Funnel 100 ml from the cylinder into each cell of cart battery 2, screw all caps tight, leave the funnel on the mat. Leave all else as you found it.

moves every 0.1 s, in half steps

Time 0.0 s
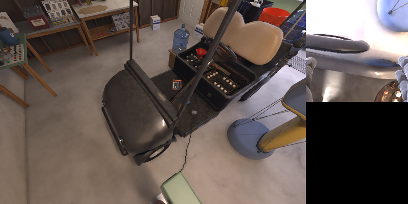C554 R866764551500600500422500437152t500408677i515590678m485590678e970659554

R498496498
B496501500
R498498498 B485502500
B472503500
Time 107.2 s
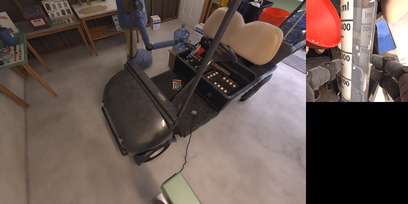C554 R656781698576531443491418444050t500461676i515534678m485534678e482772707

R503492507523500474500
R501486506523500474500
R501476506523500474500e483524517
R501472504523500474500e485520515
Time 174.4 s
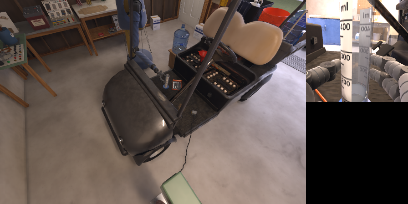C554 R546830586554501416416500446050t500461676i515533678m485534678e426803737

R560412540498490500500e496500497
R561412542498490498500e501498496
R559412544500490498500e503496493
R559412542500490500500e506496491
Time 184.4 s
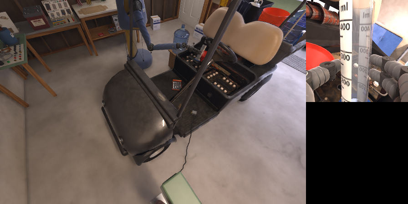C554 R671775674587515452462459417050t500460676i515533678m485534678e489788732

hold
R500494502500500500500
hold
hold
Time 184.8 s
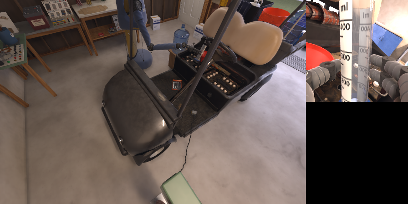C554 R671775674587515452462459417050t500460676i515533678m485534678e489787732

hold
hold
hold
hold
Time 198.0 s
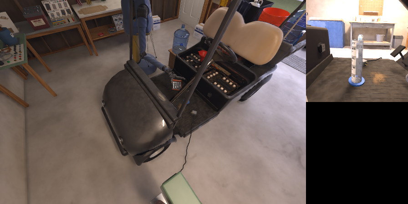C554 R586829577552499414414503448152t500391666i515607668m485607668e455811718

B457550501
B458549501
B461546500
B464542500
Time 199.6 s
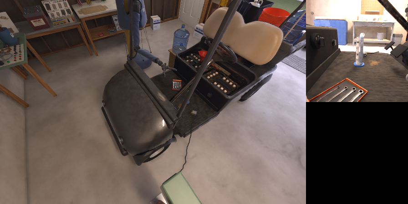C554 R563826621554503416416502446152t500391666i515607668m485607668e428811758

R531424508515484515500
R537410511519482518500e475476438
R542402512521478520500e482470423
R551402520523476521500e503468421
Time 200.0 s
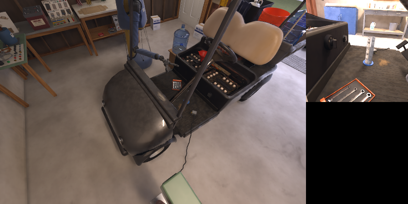C554 R572808623563521426424500435152t500391666i515607668m485607668e424806746

R560408528521478520500e524468425
R570414538518480522500e547470434
R579420546516480521500e572472442
R586426553517480519500e594476455
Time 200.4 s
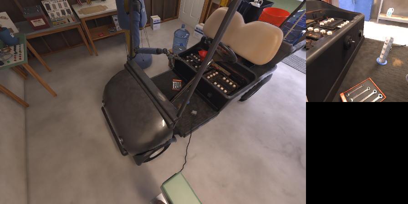C554 R587790631568540439434499425152t500391666i515607668m485607668e434800733

R589428556517480519500e613474464
R582434552515482519500e616468469
R575442547513484517500e625470485
R573448544513484517500e641474506
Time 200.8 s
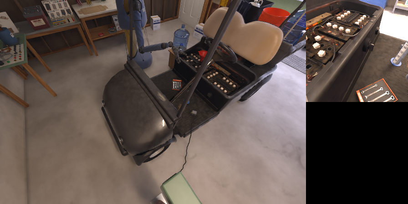C554 R605777642569555452444498417152t500391666i515607668m485607668e457794726

R577454547513484517500e653470521
R580460550513484517500e655462529
R589470556511484518500e649452528
R600482562509486518500e638444524
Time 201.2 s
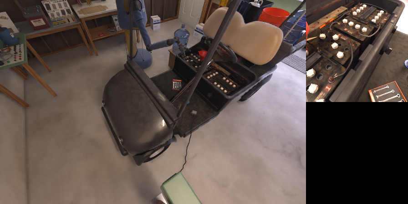C554 R623770653566566465454499411152t500391666i515607667m485607668e488786731

R605490567508486520500e622442521
R605496567508486520500e613438517
R605496567507486518500e601434513
R605498567507486518500e592428509
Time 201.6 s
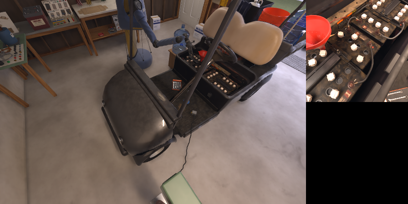C554 R647771668559577476464498407152t500391666i515607668m485607668e513773735

R605498567507486518500e589420505
R604498564507486518500e584414500
R602504564507488518500e578408496
R598510563505488515500e570406495
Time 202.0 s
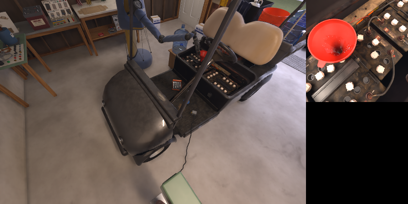C554 R671772683549586486474499403152t500391666i515607668m485607668e533754737

R583522554502492509500e548428493
R567534543
R545536529
R531526520
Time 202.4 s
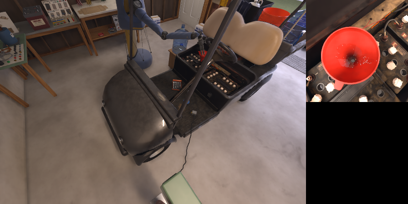C554 R687779692545589489478499402152t500391666i515607668m485607668e541742737

R514514511
hold
hold
hold
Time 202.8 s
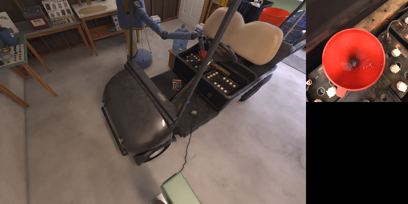C554 R689781694546588489478499402152t500391666i515607668m485607668e541742737

hold
hold
R497496504
R495498505
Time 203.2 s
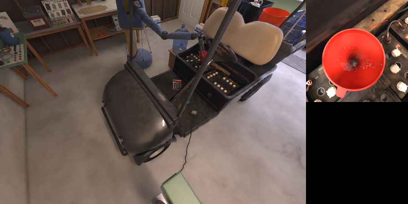C554 R689781694546588489478499402152t500391666i515607668m485607668e541743737

hold
hold
hold
R506508501t500510507i500493505m500491506
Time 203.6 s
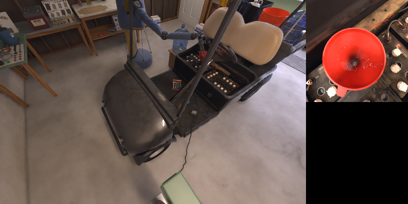C554 R689782694546588489478499402152t500391666i515607668m485607668e540743738

R516522499t500515510i500488509m500486509
R523534496t500515509i500488508m500486508
R525538495t500515505i500487507m500487506
R523534496500500498500t500511502i500485504m500488503
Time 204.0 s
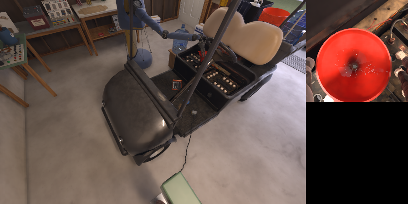C554 R694790693546588489478500402152t500408676i515595676m485593676e543738737

R516524499t500504500i500487502
R508510500t500488495i500488500m500487500
Ri500489500m500488500
Rt500496499i500499500m500500501
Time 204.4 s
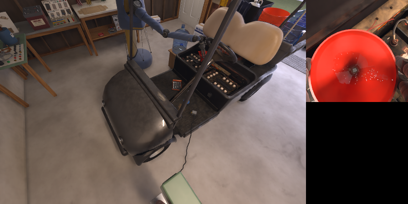C554 R697794692546588490478500402152t500402673i515578678m485577678e545735737

Rt500513506i500493501m500495501
Rt500518508i500490501m500492501
Rt500516507i500488502m500489501
Ri500488502
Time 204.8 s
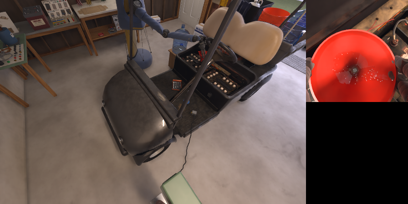C554 R697794692546588490478500402147t500407675i515577678m485575679e545736737

hold
hold
hold
R497494504
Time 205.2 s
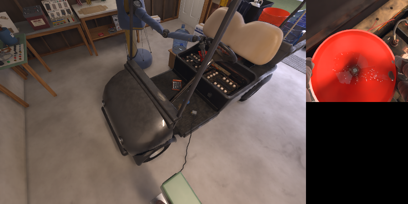C554 R697794692546588490478501402148t500406676i515577678m485575679e545735737

R497492504
R498490502
R498486502
R498480502
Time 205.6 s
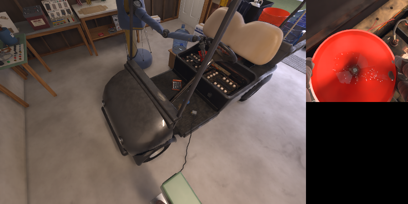C554 R697793692546588490478501402147t500406676i515577678m485575679e545736737

R498470502t500513505
R498450502
R497440504e513468494
R497444506t500510503m500492501e515468495
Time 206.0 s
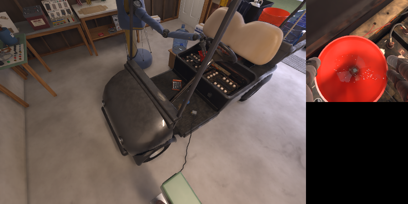C554 R697785692547588490478500403129t500417680i515567680m485570680e545734737

R497452504500500502500t500506501i500497500m500495500
R499470504t500506500i500497500m500496500
Rt500493495i500507498m500506498
Rt500498495
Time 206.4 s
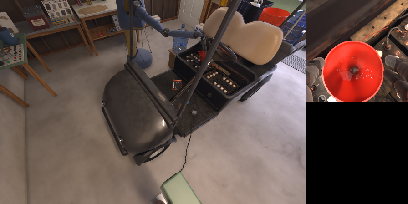C554 R697778692546588490478500403120t500423680i515565680m485566679e546732737

Rt500502497
Rt500505500i500501500m500501500
Rt500496500i500510500m500510500
Rt500485500i500513501m500513501
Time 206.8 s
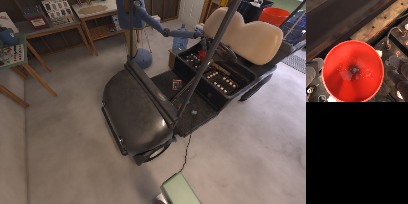C554 R697779692546588490478500403128t500422677i515573678m485574678e546732737

R498498502t500482497i500525495m500525495
R497500504t500477490i500527489m500527489
R497502504t500482490
R497504504t500487492
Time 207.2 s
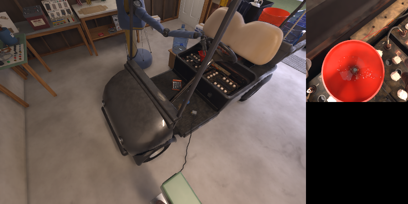C554 R697779693546588490478500402152t500397670i515602670m485603670e546732737

R497502504t500493496
R497502504t500498498
R497504504
R498506502
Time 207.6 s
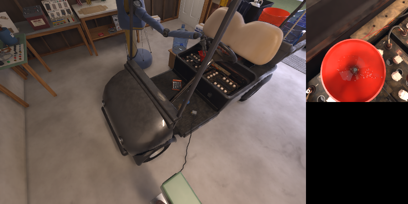C554 R697781693546588490478500402152t500392666i515607668m485607668e546733737

R498504502
R499504504
R499506504
R497506504
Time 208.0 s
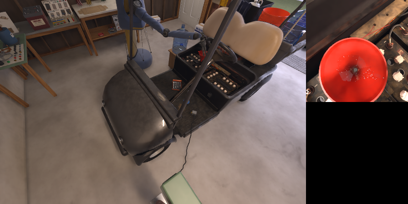C554 R697784693546588490478500403152t500392666i515607668m485607668e546733737

R497502504
R497498504
hold
hold
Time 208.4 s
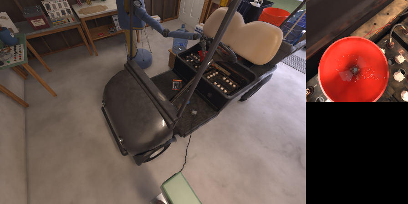C554 R697785693546588490478500403152t500392666i515607668m485607668e545734737

hold
hold
hold
R498494502
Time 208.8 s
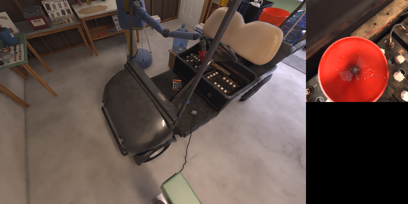C554 R697785693546588490478500403152t500392666i515607668m485607668e545734737

hold
hold
hold
R498514502t500508505i500491506m500491506
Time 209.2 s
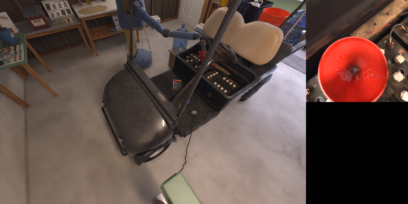C554 R697784693546588490478500403152t500392666i515607668m485607668e546734737

R498532500t500511508i500487508m500487508
R496538497t500511507i500488508m500487508
R496530497t500510506i500489506m500489506
R496516501t500510504i500490504m500490504
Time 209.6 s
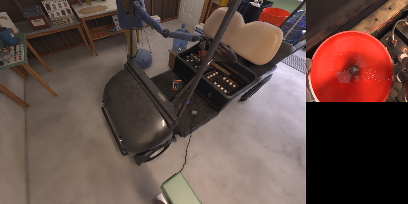C554 R697793692546588490478500402152t500403673i515594676m485594676e545735737

Rt500501500i500489502m500491502
Rt500494497i500488501m500488501
Ri500488500m500488500
Ri500490500m500489500
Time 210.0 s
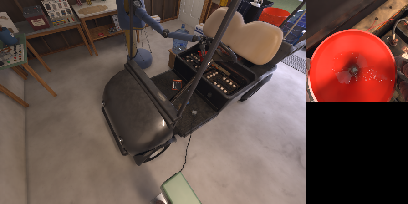C554 R697793692546588490478500403152t500401672i515579678m485579678e545735737

Rt500512506i500497501m500497501
Rt500519507i500495501m500496501
Rt500523508i500491502m500493502
R498498502i500486502m500489502
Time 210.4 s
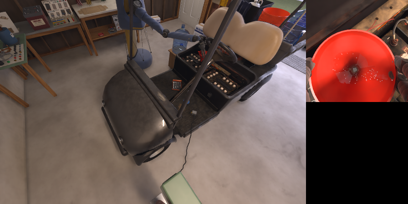C554 R697793692546588490478501402146t500408676i515578678m485576679e545735737

Rt500515505i500484502
Rm500488502
hold
Rm500490502
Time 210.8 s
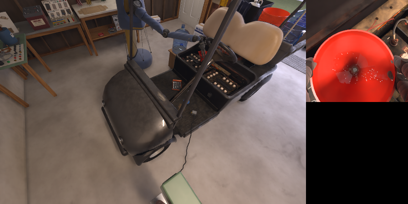C554 R697793692546588490478501402143t500409676i515575678m485574679e545735737

hold
R498496502498506500500
R497496504498512500500
R497496504498514500500
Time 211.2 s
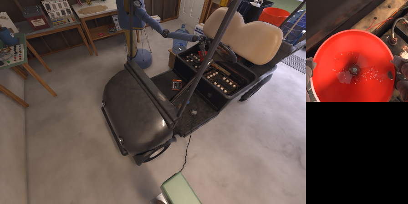C554 R697793692546588489474501403142t500409676i515575679m485573679e545736738

R498494502498516500500
R498492502498518500500
R497492504498518502500
R499490504498518502500
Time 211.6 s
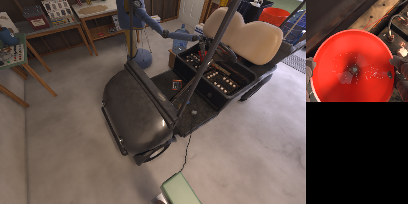C554 R696793692544588485467500406142t500409676i515573679m485574680e544738739

R498486502498518500500
R498482502500516500500t500514505i500490502
R498472502500514500500
R498454502e511478498
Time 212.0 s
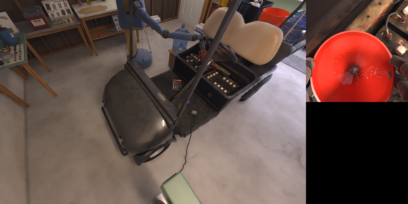C554 R696792692543588483461501408145t500406675i515573679m485575680e544739740

R497438504
R497440504t500517504i500494500m500492500
R499452506t500511501i500496499m500494499
R499472504t500509500i500496499m500496499
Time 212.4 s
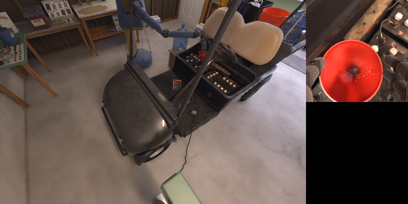C554 R696779692543588481458501409113t500427681i515562680m485563680e545736739

Rt500494496i500510498m500510498
Rt500494496i500510498m500510498
R498496502t500496496i500511498m500510498
Rt500498498i500508499m500507499
